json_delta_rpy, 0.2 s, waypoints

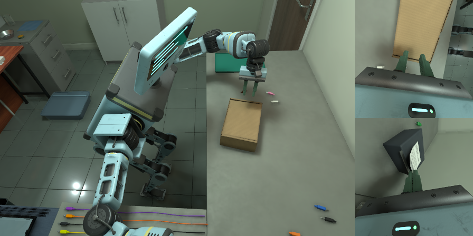R 597 -722 119, 74 -37 -56, 59 -3 80, 0. L 590 80 172, -2 -25 -97, -99 10 0, 30. Base. Camera 479 -726 927, -19 62 -76, 98 19 -9

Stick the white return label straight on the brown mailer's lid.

{"right": {"position": {"x": -11.8, "y": 1.0, "z": 31.8}, "rotation": {"roll": 0.1, "pitch": 5.8, "yaw": 0.0}, "grip": 0.01}, "left": {"position": {"x": 0.1, "y": 0.2, "z": -0.2}}}
